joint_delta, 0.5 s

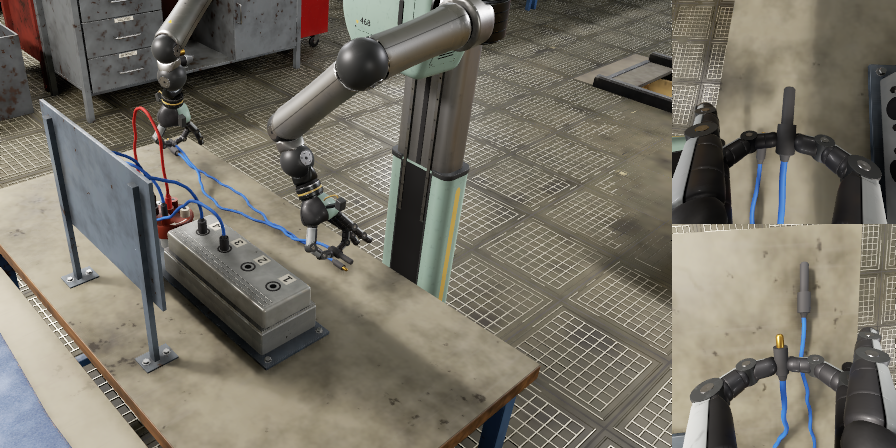R joints 85 64 -122 90 -62 -12 -64, 437 -513 930, -6 -21 -98, -100 -1 6, 8, tips 0 -16 129, 23 88 141, 0 10 131, -23 78 145. L joints 87 3 -134 89 -78 1 -3, 425 194 932, -10 52 -85, 100 3 -9, 14, tips 0 18 128, 23 -83 143, 0 -13 131, -23 -78 145. Torso joints 920. Base. Camera 1306 1122 1838, -58 -61 -54, -75 66 5

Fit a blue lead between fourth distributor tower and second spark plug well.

R515503511517474502524492t500510494i500501499m500484490r500500500 L522533512532505497507486t500491497i500495497m500515492r500499500 B500500500
